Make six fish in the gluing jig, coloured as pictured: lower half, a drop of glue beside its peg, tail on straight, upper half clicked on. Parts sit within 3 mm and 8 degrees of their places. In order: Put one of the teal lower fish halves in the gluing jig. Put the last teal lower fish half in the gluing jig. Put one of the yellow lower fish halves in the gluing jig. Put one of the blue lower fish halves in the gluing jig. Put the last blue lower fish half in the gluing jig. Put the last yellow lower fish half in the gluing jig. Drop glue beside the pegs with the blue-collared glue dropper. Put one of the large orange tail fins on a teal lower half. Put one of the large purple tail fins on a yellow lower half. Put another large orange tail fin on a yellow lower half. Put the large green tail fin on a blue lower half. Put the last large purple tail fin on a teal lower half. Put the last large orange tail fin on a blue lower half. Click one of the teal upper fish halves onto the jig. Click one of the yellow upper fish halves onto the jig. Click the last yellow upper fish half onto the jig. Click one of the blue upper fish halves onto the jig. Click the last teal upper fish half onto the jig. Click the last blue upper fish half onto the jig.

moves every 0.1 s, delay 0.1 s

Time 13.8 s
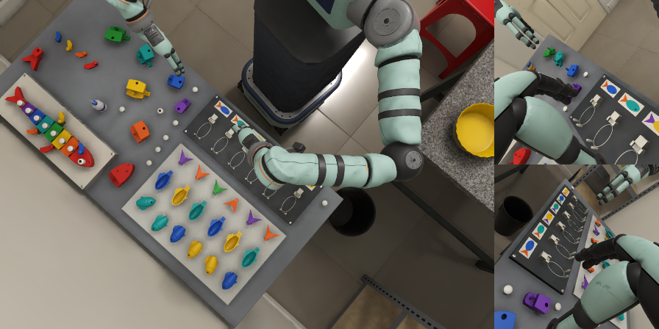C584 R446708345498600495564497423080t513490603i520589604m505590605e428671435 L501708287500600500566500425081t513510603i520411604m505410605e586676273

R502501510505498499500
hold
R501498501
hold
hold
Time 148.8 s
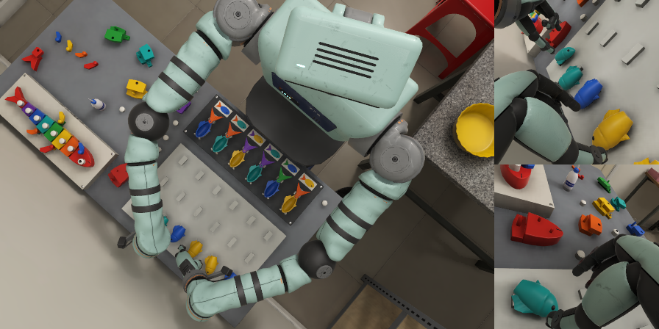C584 R425739246477597497484499599031t513509604i513569605m505536563e444680294 L459740207501600501576500435032t513491604i513430605m505463562e543697214

hold
hold
hold
R500507502499501501500t500503500i500499500 L500507502t500498500i500501500
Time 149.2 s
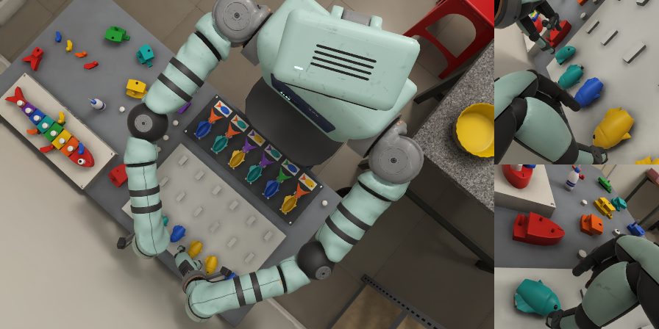C584 R425740246477597497484499599031t513509604i513569605m505536563e443679294 L459740207501600501576500435032t513491604i513430605m505463562e543697214

R499516502t500506500i500495500 L498515503499501501500t500495500i500505500
R497517502 L498516503t500495500
R497513502t500505500i500495500 L500513502t500495500i500505500
R499511502t500504500i500495500 L501511501t500496500i500505500
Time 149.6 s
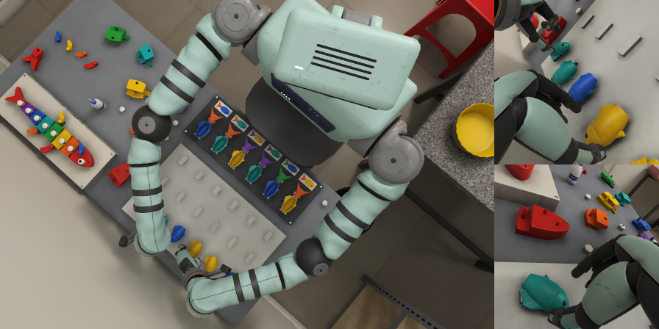C584 R424745246477597497485499599025t513513604i513566606m505536563e445684294 L458745207500600500576500435027t513488604i513434605m505463562e542699216

R499509502t500504500i500495500 L502509501t500496500i500505500
R499505502t500504500i500495500 L502506502t500496500i500506500
R500502501t500504500i500495500 L501503502t500496500i500505500
Rt500504500i500494500 Lt500496500i500506500
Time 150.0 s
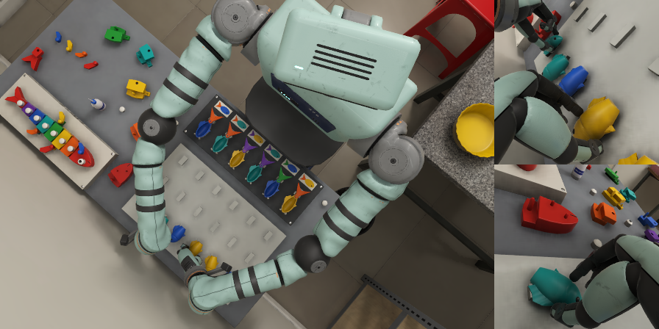C584 R423750246477597497485499599018t513518605i513560606m505536563e447688293 L458750208500600500576500435020t513483605i513439606m505463562e542701217

Rt500501499i500497499 Lt500501500i500504500
Rt500506499i500493498m500500498 Lt500495499i500505499
R501499502499501500500t501512497i501488496m500500497 Lt501490498i501510497m500500497
Rt501514497i502487497 Lt501485497i502513496
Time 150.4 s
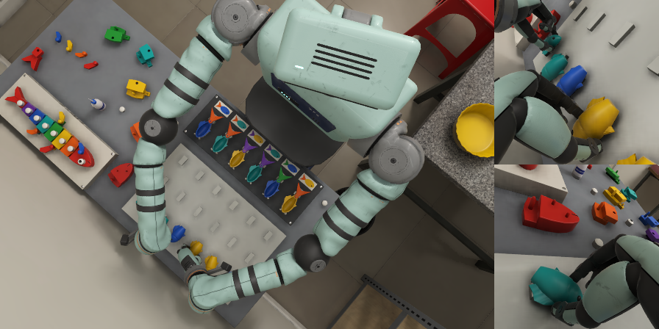C584 R423750246476597497485500599015t513519604i513557605m505536562e447688293 L458750208500600500576500435017t513482605i513443606m505463562e542701217

R501497502500500500500t501514497i502487497m500500497 L501497501
R501489502 L501493501t501485496i502513496m500500497
R501479502499501500500m500500497 L501487501
R506474502497509500500 L502479502m500500497
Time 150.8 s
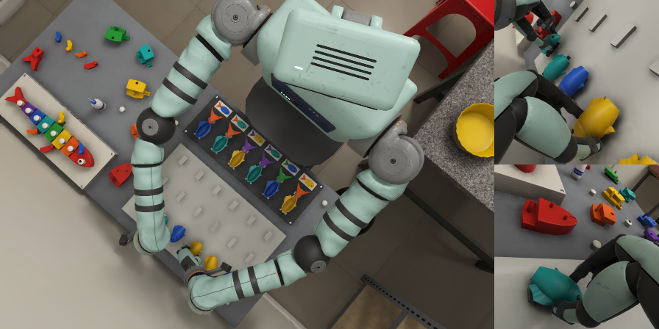C584 R423748246477597497486500599014t513520604i513557605m505537558e446687294 L458749207500600500576500435015t513481604i513444605m505463558e542701217

R512474503494518500500 L505475503
R523482504491525501500m500500497 L515479506t501486497m500500498
R532492505490530501500 L527486510
R537497506491532502500 L534493513m500500498
